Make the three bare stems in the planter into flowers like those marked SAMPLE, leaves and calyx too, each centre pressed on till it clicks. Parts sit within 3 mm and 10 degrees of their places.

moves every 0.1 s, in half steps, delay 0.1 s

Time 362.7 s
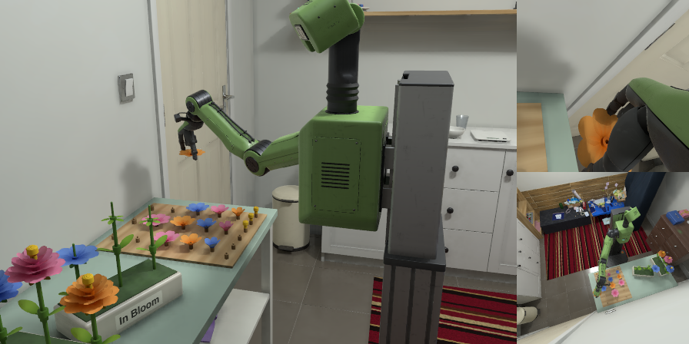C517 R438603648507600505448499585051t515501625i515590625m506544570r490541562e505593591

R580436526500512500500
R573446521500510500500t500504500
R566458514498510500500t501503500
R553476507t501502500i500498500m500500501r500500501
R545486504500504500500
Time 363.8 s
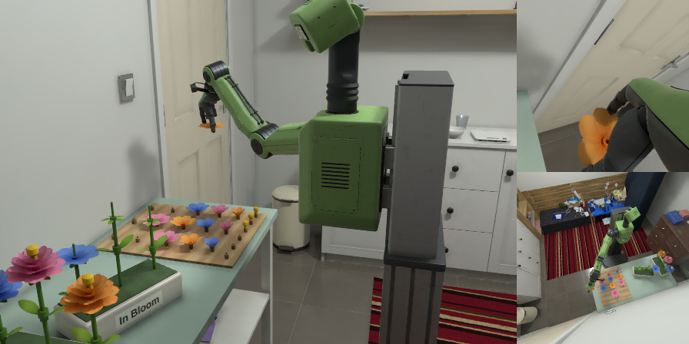C517 R453585654508600504458500591051t516501624i515591625m506544571r490540563e509585597

Rm500500501 B491500515
B483500527
R521506493 B476499536
B471499542
R524506497t499501501r500500501 B466499548
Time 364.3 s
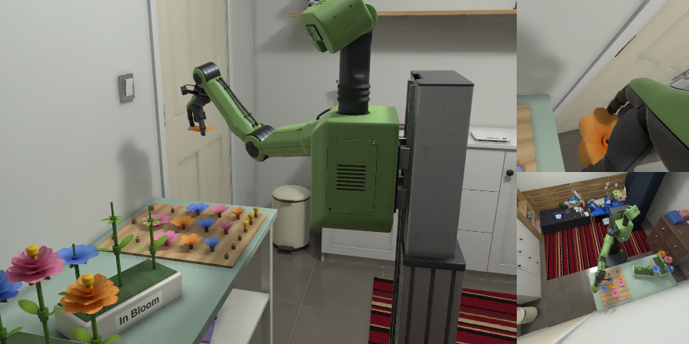C517 R443585638507600505448500585051t516501624i515591625m506544572r490540564e504585588

R522510499 B462498557
B458498567
Rt500504500i500497501 B455497573
R520508502t501506500i500496501m500500499r500500498 B452497577
Ri500495501m500500498r500500497 B450497580
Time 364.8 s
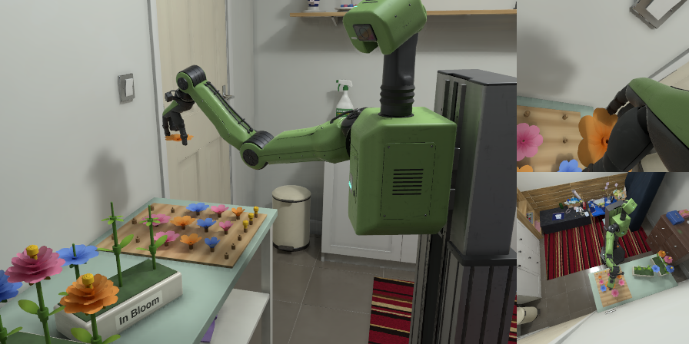C517 R431585604506600506430500571051t515501625i515591625m506544572r490540565e502585572

Rt500504500m500500497 B449497581
R512514497500498500500r500501498 B448497583
Rm500500498 B452497581
R512488468r500501499 B455497578
B458498571
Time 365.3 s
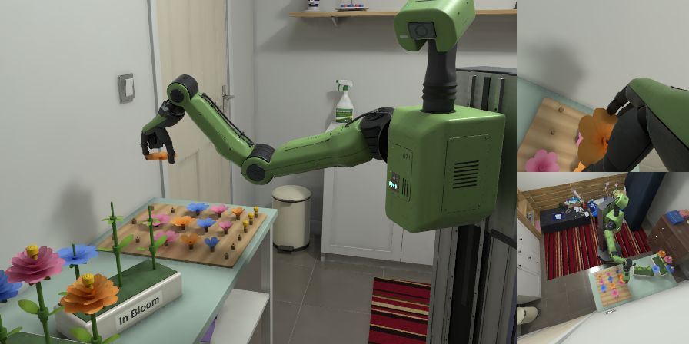C517 R428587555504600508411500545050t515502624i515590626m506544569r490541561e506588543

B459498563
B465499556
R461536527 B473499548
B480499536
R508494499500500502500 B486500526
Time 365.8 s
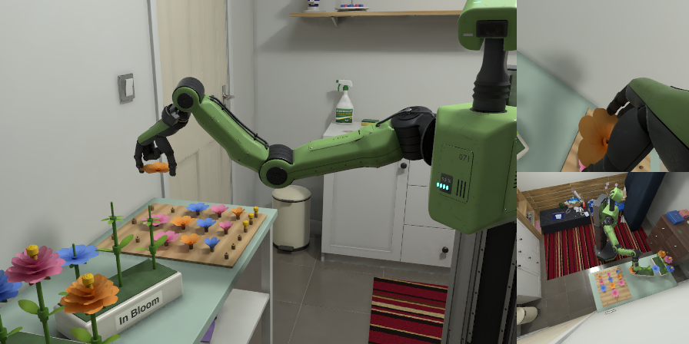C517 R433588530503600508404500529050t515502624i515590626m506544569r490542561e511586531

B493500514
R502500500500502500500
hold
R495512505
R504508498
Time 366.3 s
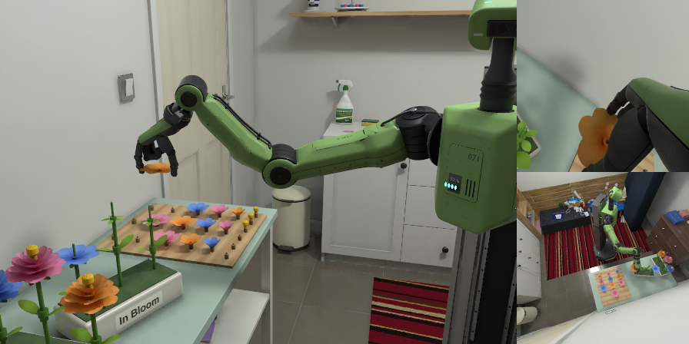C517 R435586525502600508404500527050t515502624i515590626m506544569r490542561e513585528

hold
hold
hold
hold
hold
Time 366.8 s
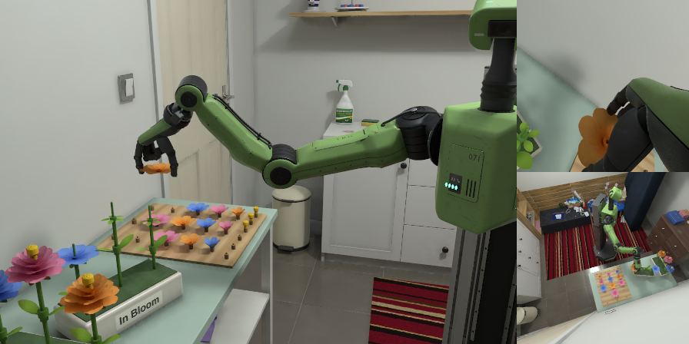C517 R435585524502600508404500527050t515502624i515590626m506544569r490542561e512585527

R502502502 B500500501
B500500509
B500500519
B500500523
R501510496
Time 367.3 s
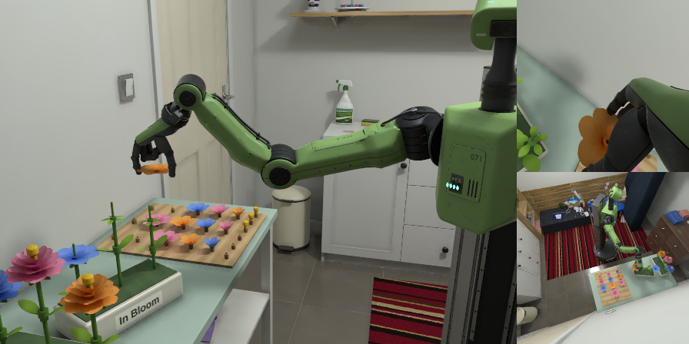C517 R434584516501600508403500523050t515502624i515590626m506544569r490542561e511585523

hold
hold
hold
hold
hold
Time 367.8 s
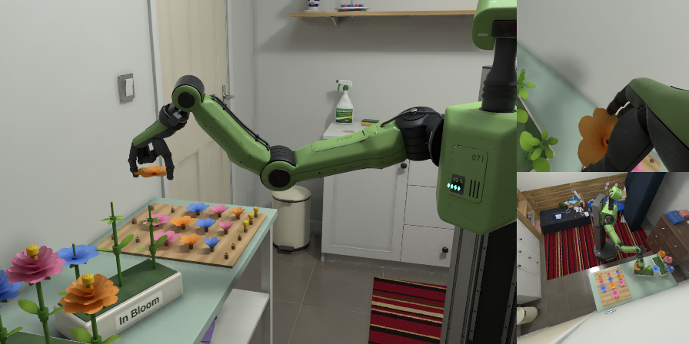C517 R434584515501600508403500522050t515502624i515590626m506544569r490542561e511585522

R505506493500498500500t501505501
R506508483500496500500
R504518467500494500500
R501528456498492500500
R500532448498490500500
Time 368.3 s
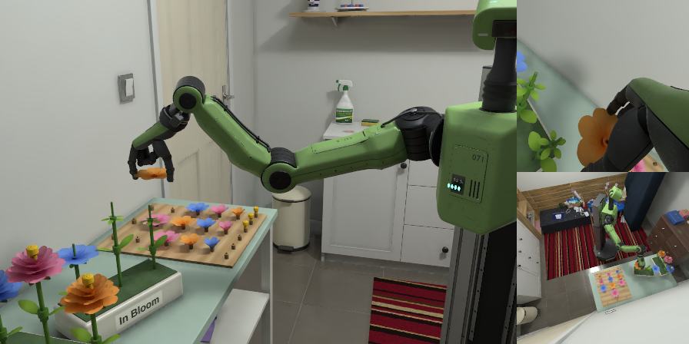C517 R435586510501600508402500518050t516502625i515590626m506544569r490542561e511587519

R499534444498488500500
R500540454
R500544470500496500500
R501542488
R500532496
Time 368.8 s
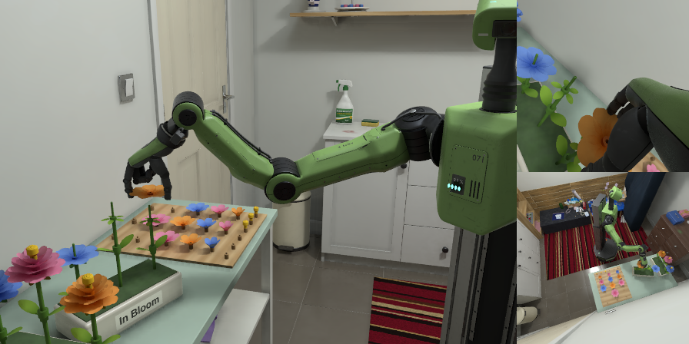C517 R435593500501600507401500512050t516502625i515590626m506544569r490542561e513592515

R500522498
hold
hold
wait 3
R500510500
R496514500
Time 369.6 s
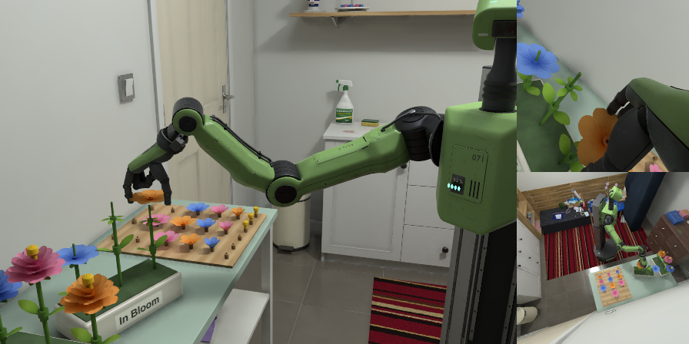C517 R435595500501600507401500513050t516502625i515590626m506544569r490542561e513592515

R494516499
hold
hold
hold
R500512504498504500500
R501516506498506500500
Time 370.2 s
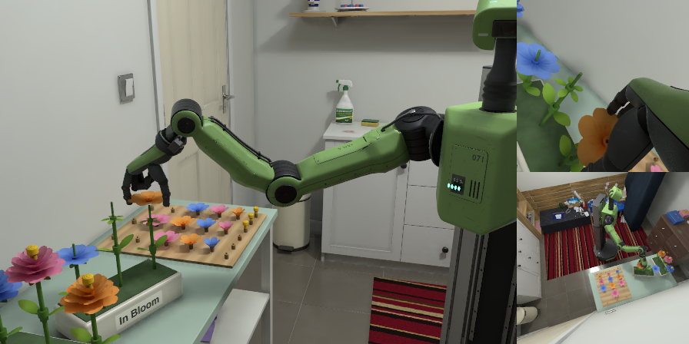C517 R434596500501600507401500513050t516502625i515590626m506544569r490542561e513592515

R499520506
R498520502500502500500
R498518502500502500500
R500518502
R498518502
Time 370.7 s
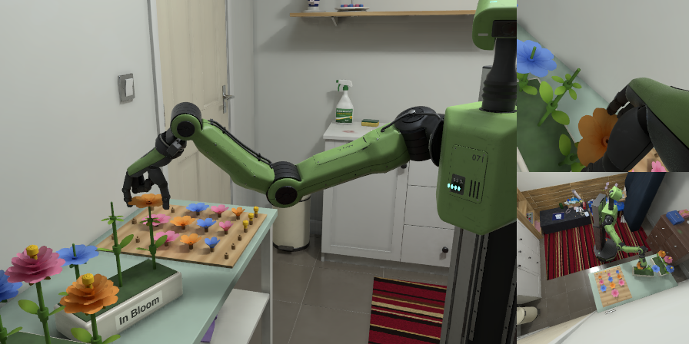C517 R434598501501600506401500516050t516502625i515590626m506544569r490542561e513593516

R498516502t499504500
R500514500500502500500
R502514500
hold
hold
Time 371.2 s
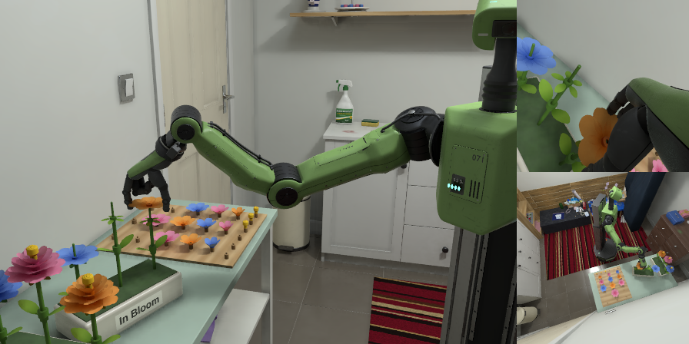C517 R434600501501600506401500517050t515502624i515590626m506544569r490542561e514594516

hold
R500512498t500506500i500495500m500500499r500500499
R500514498
R500522498m500500498r500500498
R500528498500502502500t500505501
R500534500t500503501i500497501m500501500r499500500
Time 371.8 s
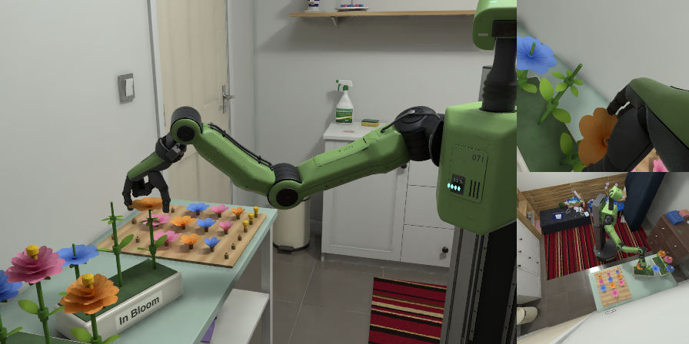C517 R433601501501600506401500517049t515502624i515590625m506544567r490542560e514595516

R500536500500502500500i500498500m500500501r500500501
R500532500500502500500t500504500i500497500m500500502r500500502
R500530500500502500500t500504500r500500501
R500522500t500501500i500499500m500500499r500500499
Rt500499500i500501500
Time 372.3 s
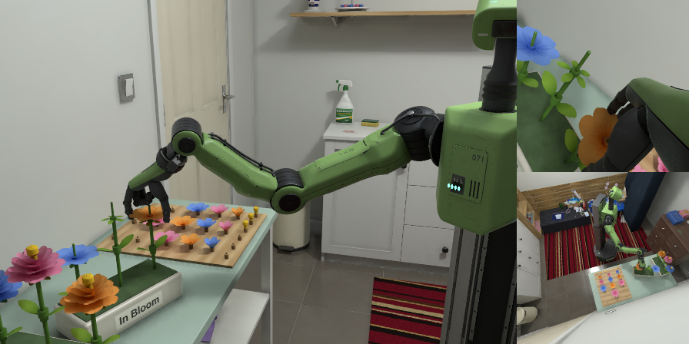C517 R433607501500600506402499519050t515502624i515590625m506544568r490542561e516599517

Rt500497500i500503500
Rt500496500i500504500
Rt500495500i500505500
Rt500495500i500507500m500500503r500499503
Rt500496500r500499505
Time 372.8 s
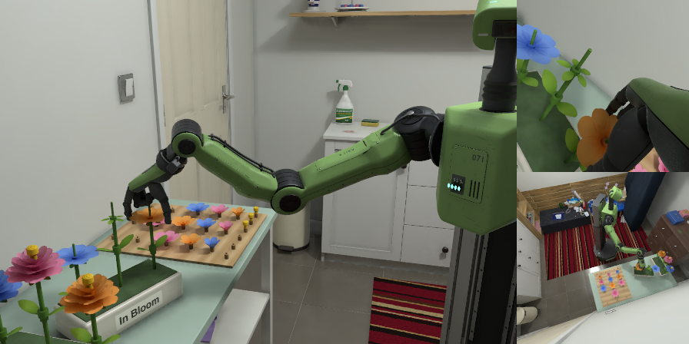C517 R433607501500600506402499519059t515496624i515596625m506544567r490542559e516599517

Rm500500504r500499505
Rm500500505
Rm500500506r500500502
R498504498m500500507
R498496498m500501508
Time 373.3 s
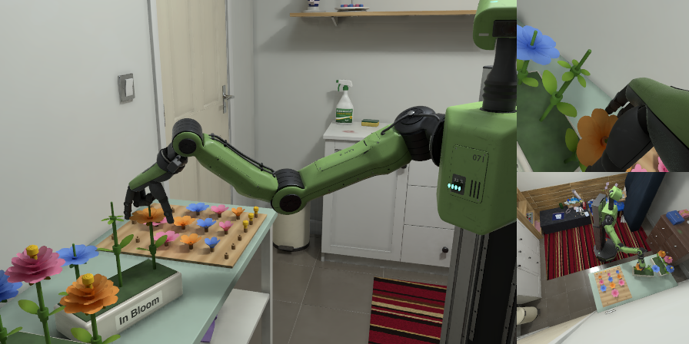C517 R434606501500600506402499519064t515493624i515600625m506543570r490540565e516598517

R498486498500498500500m499501508
R500476498500496500500m500500503
R502462500500496500500m500500498
R500454500500494500500m500499496
R500448500500494500500
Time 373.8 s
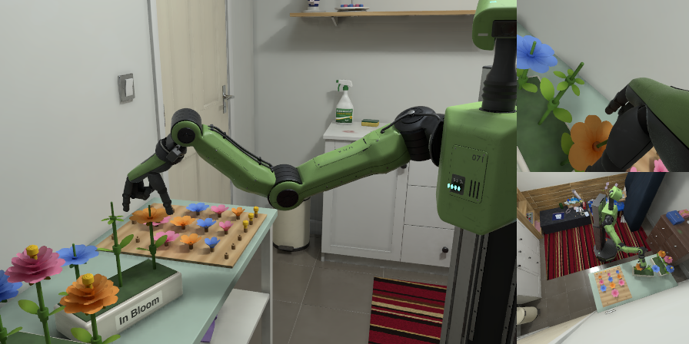C517 R434598501500600506401499516064t515493624i515600625m506544577r490540566e513593516

R500450500500492500500m500500498
R500460500500494500500
R500476500500496500500
R500492500500498500500
hold
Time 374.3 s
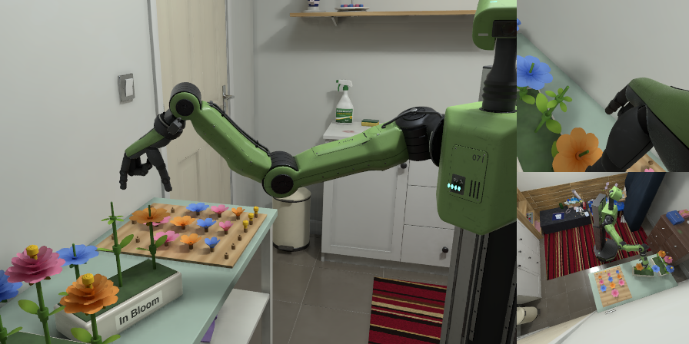C517 R433586501500600506401499511064t515493624i515600625m506544574r490540566e511586514

hold
hold
B502500498
B506500489
B513500476
R498512502 B521499462
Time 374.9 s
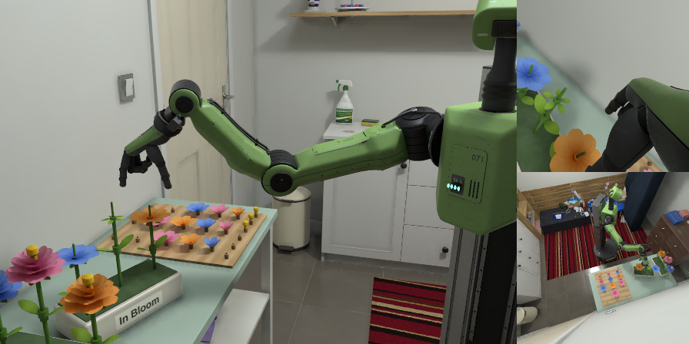C517 R433585504500600506401499513064t515493624i515600625m506544574r490540566e510586516

B528499451
R498512502 B534498441
B538498433
R500510502 B542497426
R500510502500500500500 B545497422
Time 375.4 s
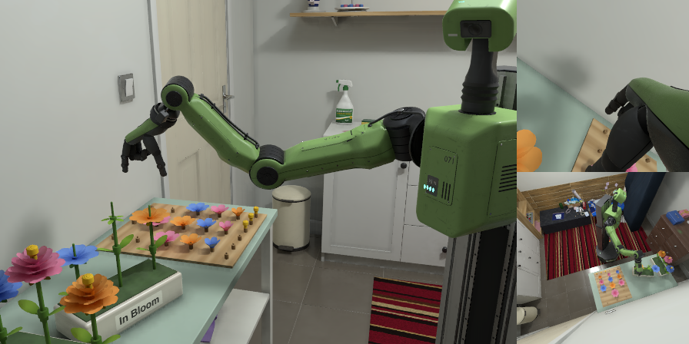C517 R425586535501600506405499532064t515493624i515600625m506544574r490540566e502586534

B546497420
B546497419
B545497420
B542497425
B538497432
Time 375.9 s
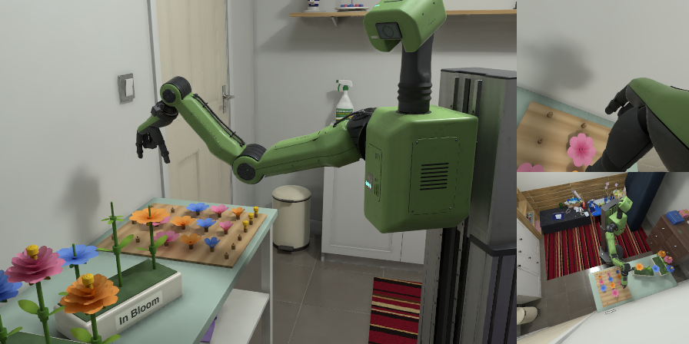C517 R422590581504600504417501555064t515493624i515600625m506544574r490540566e499588553

B534497441
B528498453
R509516537 B522499465
B514499476
R522500497 B507499487
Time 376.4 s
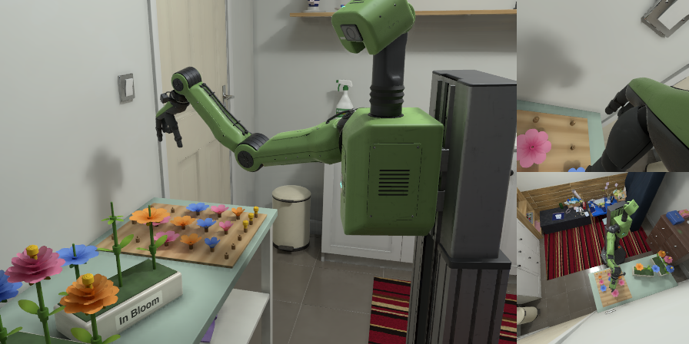C517 R428587611505600504430500572064t515493624i515600625m506544574r490540566e499585572

R518498486502498502500
hold
hold
R522512513
hold
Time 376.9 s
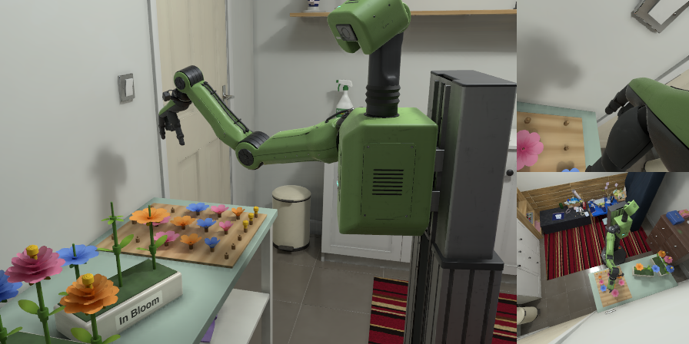C517 R429586612504600505431499572064t515493624i515600625m506544574r490540566e499585572

hold
hold
hold
R519522508498502502500t500503500i500497500 B500500500
R519534506498504502500t500503501i500496501
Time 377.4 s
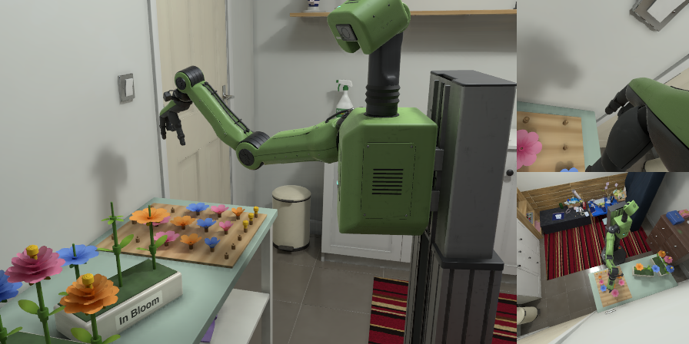C517 R429586612504600505431499572064t515493624i515600625m506544574r490540566e500586572

R523548509498508502500t500506501i500493501m500500497r500500498
R528560515496514502500t499501500i500498500m500499500r500500501
R535574522496520502500t499505501i500495501m500500499r500500499
R539586523496524502500t500499499i500503499m500500502r500500501
R545594525496526502500t500501500i500498500m500500501
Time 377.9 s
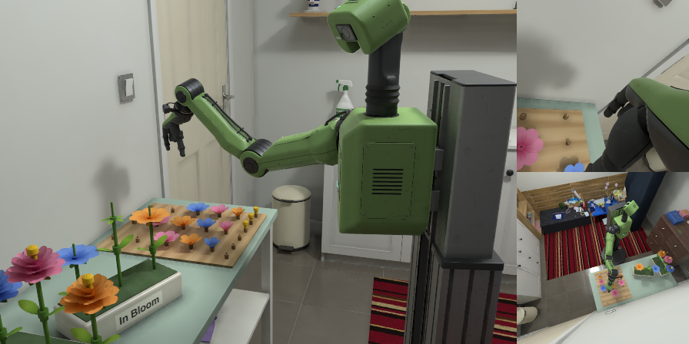C517 R430597613503600503439500579056t515498625i515594626m506543573r490540566e503592573

R549596524496526502500t500502500i500497500m500500498r500500498
R554596526496526502500t500499499i500502499m500500501r500500501
R558592525496526502500t500498499i500504499m500500501r500500501
R560586525499526504500
R559578523499524504500
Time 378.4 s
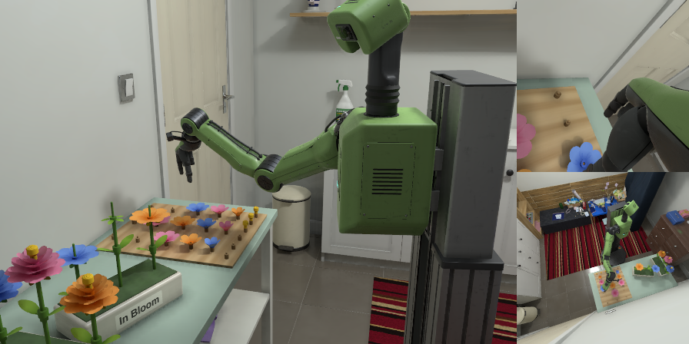C517 R438623619502600499461501592056t515498624i515596625m506543574r490540566e515607576

R555564521500518504500
R551550518500514502500
R544536513500510502500
R537524509500508502500
R531510508
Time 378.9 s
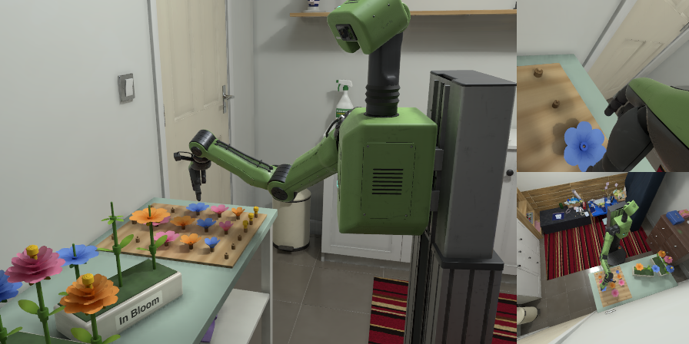C517 R445636622500600500474500597058t515497624i515596625m506543574r490540566e522612577

hold
R523498505
hold
R523500505498500500500t500502500i500497500
R521506507i500498500
R517512510
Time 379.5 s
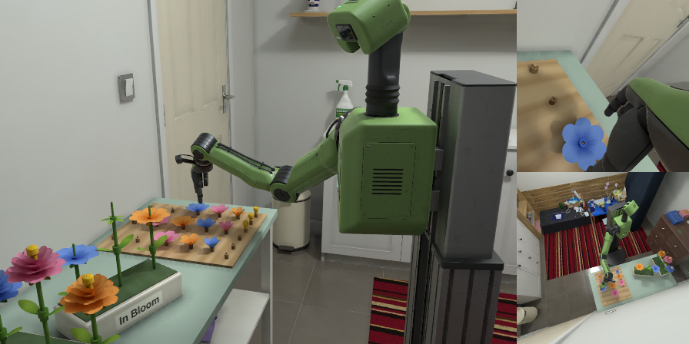C517 R446638622500600500476500597056t515498624i515595625m506543574r490540566e523613577

R516522512498498502500
R514526512499498504500
R517528510
R519526508
R521522505500498502500
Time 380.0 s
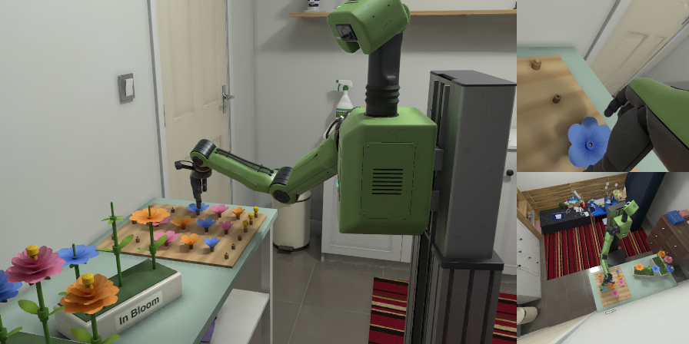C517 R444645624498600499476500597054t515499624i515594625m506543574r490540566e523614576

R523520505
R523518505500498500500
R521514505
R521506505500498500500
hold
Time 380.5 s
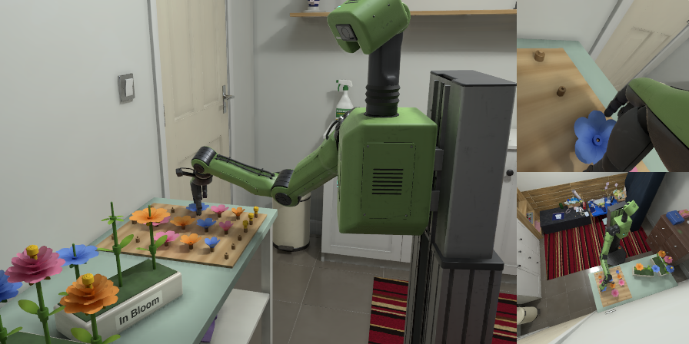C517 R444650624498600499474500597054t515499624i515594625m506543574r490540566e524616575

hold
Rt500505500i500494500
Rt500506500i500493500
Rt500506500i500493500
Rt500505500i500495500
Ri500495500
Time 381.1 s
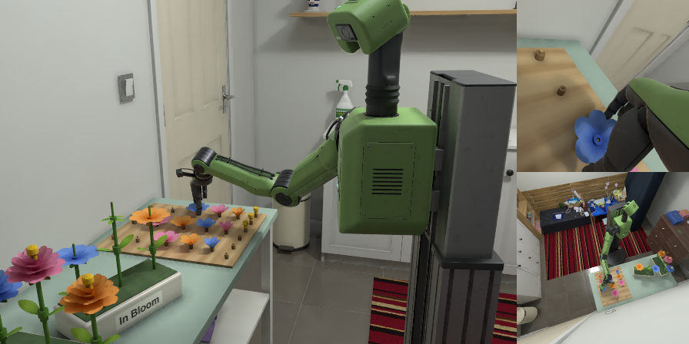C517 R444650624498600500474500597046t515505624i515588625m506543574r490540566e524616575

Rt500505500i500494500m500500497r500500498
Rt500505500r500500497
R521490503t500506500m500500497
R521482503m500500497r500500497
R521474505500502502500m500500497
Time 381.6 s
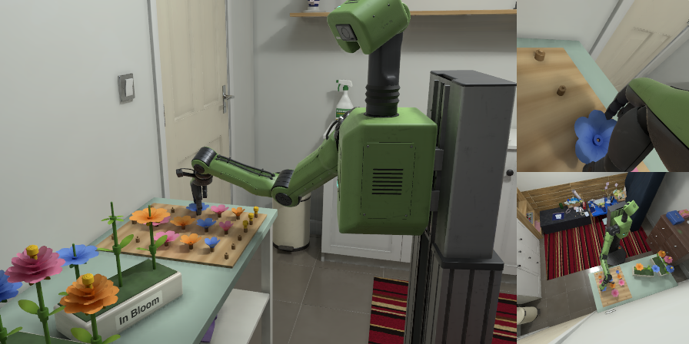C517 R444649624498600500474500597042t515507624i515585625m506544571r490540564e524615575

R523468505t500505500r500501498
R520456502t500504500
R514446496498498500500
R496450480498486500500m500500501
R477460463498474500500t500503500i500497500r500500501
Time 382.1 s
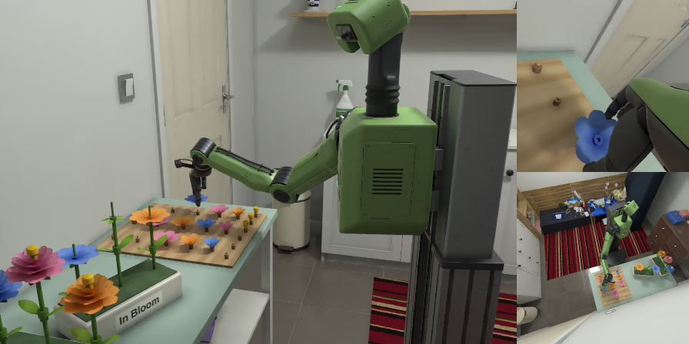C517 R443640623498600500475500597042t515507624i515585625m506544569r490541561e522613576

R465470446500466500500
R458474441500464500500
R458474435498462500500
R457472429498464502500m500500501
R458468423500462502500
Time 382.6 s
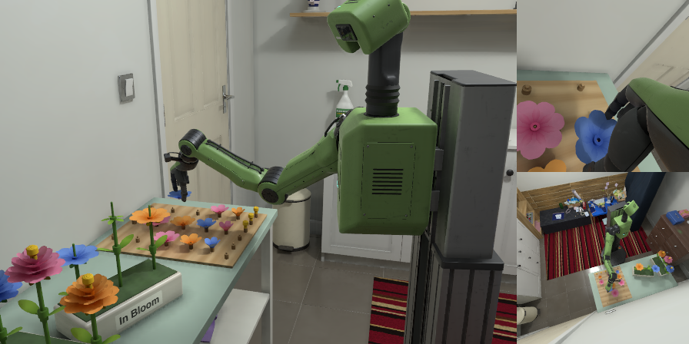C517 R429632607499600499447500585043t515506624i515585625m506544570r490541562e511611567

R460464420500462502500
R462458418500464500500r500499501
R463458414498466500500
R467456413498466500500
R469454411500466502500
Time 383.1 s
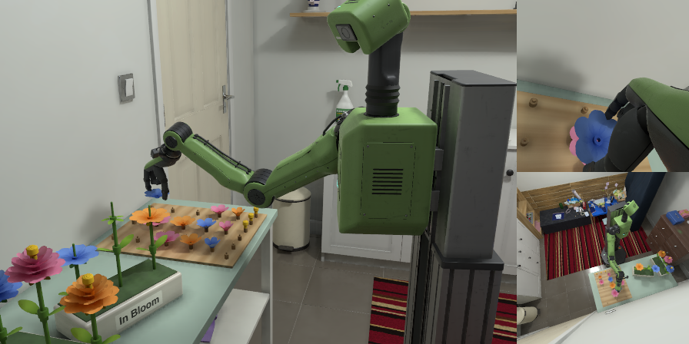C517 R417623587499600499425500566043t515506624i515585625m506544570r490541563e503609558

R475452410500466502500
R479450410500468500500
R483446409498468500500
R484446407498470500500
R490446406498470500500
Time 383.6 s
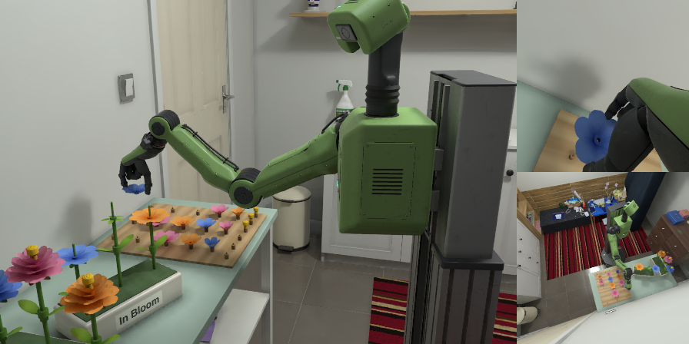C517 R408609560499600499408499539043t515506624i515585625m506544570r490540563e492603543

R494444406500470500500
R499444407500472500500
R501446413500474500500
R505454423500478500500
R506460435500482500500
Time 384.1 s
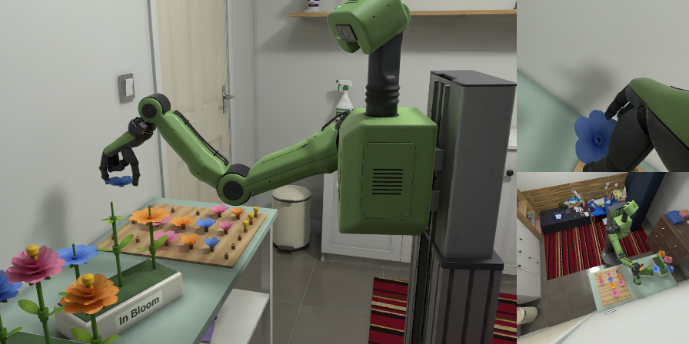C517 R406596539499600499402500517043t515506624i515585625m506544570r490540563e487597533

R508472453500488500500
R508480467500492500500
R506492481500496500500
hold
hold
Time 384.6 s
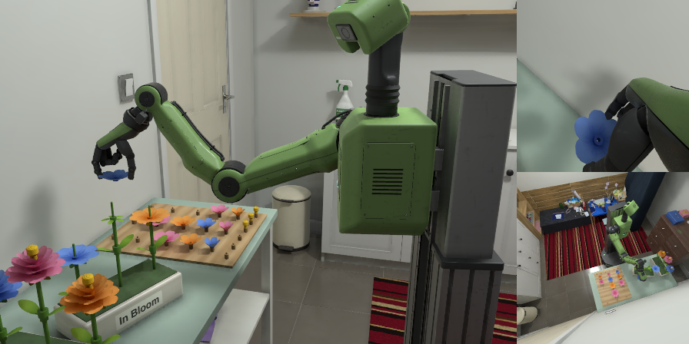C517 R407589529499600499400499507043t515506624i515585625m506544570r490540563e485593527

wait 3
R506498497
R506496497
R508494497
hold
R506498497
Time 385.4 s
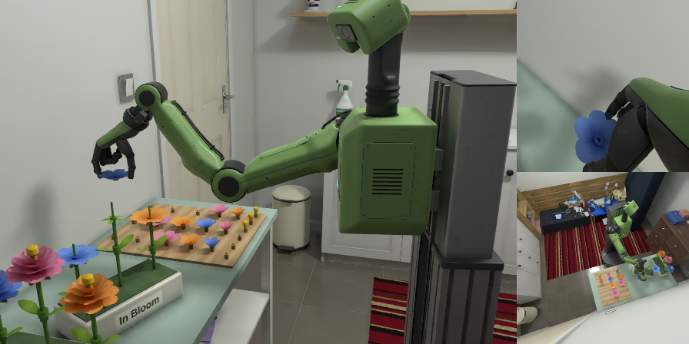C517 R407589528499600498400499507043t515506624i515585625m506544570r490540563e485593527

hold
hold
B500500502
B500500511
B500500528
R503500496 B500500546
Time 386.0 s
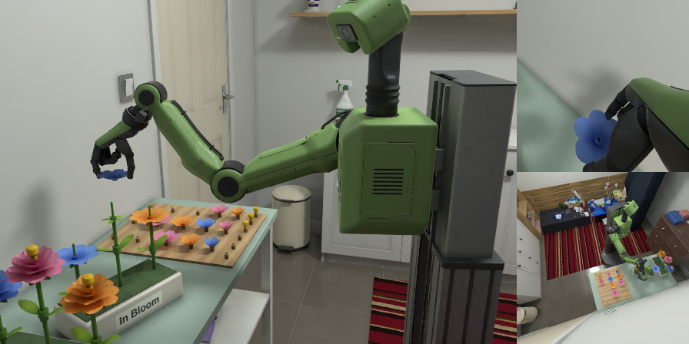C517 R407588526499600498400499505043t515506624i515585625m506544570r490540563e484593526

R501500494 B500500560
R501500494 B500500566
B500500566
B500500558
B499500545
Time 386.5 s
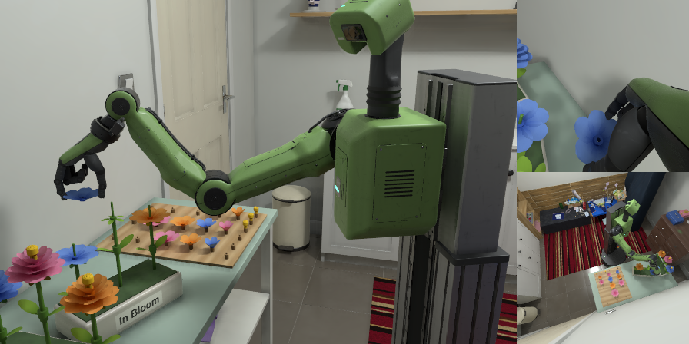C517 R400588487500600498401500483043t515506624i515585625m506544570r490540563e476592506

R506500501500500500500 B499500526
hold
R506500503
hold
R504502500
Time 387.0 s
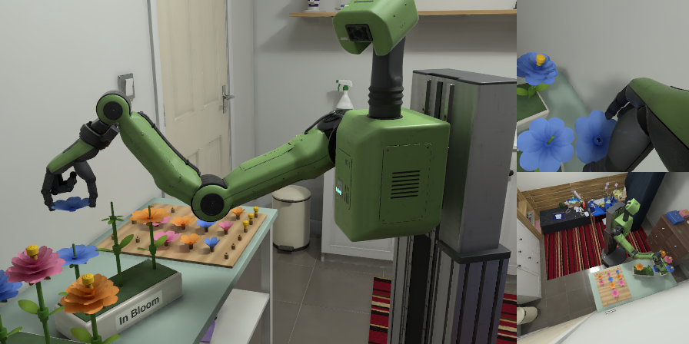C517 R400588476500600498403500477043t515506624i515585625m506544570r490540563e474593497

hold
hold
R509506489500496500500
R515510474500492500500
R521516455500486500500
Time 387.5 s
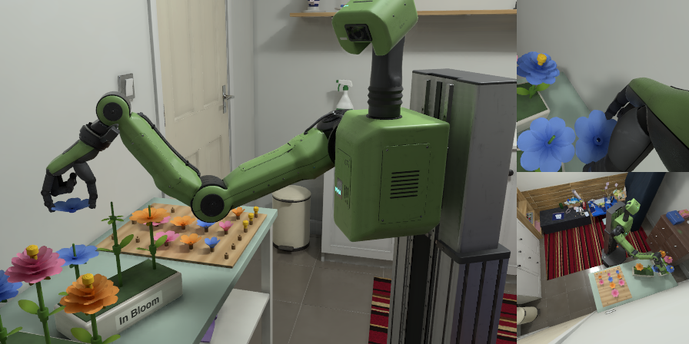C517 R401589474500600498403500474043t515506624i515585625m506544570r490540563e475593496

R523522445502482502500
R523532443502480500500
R520538451500484500500
R514536470
R510530487
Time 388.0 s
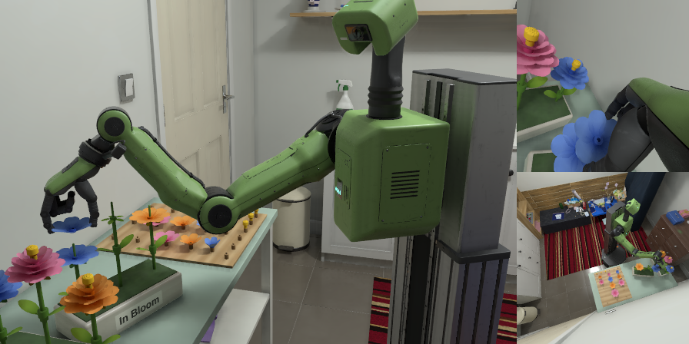C517 R404596463500600499408500462043t515506624i515585625m506544570r490540563e478597490

R507516495
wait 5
R507500495
hold
hold
hold
